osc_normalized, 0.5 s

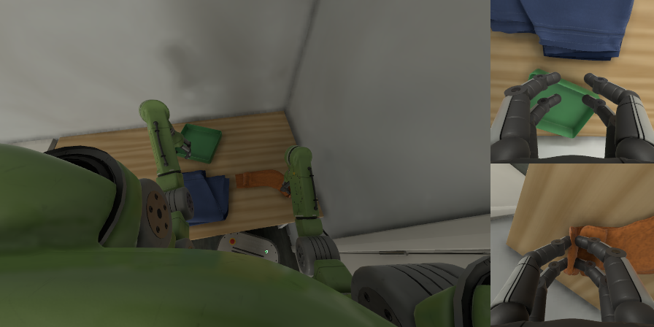R 407 -138 44, -12 -20 -97, 47 85 -23, 1, tips 18 -6 148, 18 11 147, -18 7 145, -18 -10 147. L 403 405 157, 0 0 -100, -41 91 1, 32, tips 18 24 147, 18 -24 146, -18 -24 146, -18 24 146. Base. Camera 95 18 792, 46 12 -88, 26 -97 0

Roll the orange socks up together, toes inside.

[0.058, 0.101, 0.095, -0.367, 0.211, 0.001, 1.00, 0.000, 0.000, 0.000, 0.000, 0.000, 0.000, 0.000, 0.000, 0.000, 0.000, 0.000, 0.000, 0.000, 0.000, 0.000, 0.000, 0.000, 0.000, 0.49, 0.000, 0.000, 0.000, 0.000, 0.000, 0.000, 0.000, 0.000, 0.000, 0.000, 0.000, 0.000, 0.000, 0.000, 0.000]
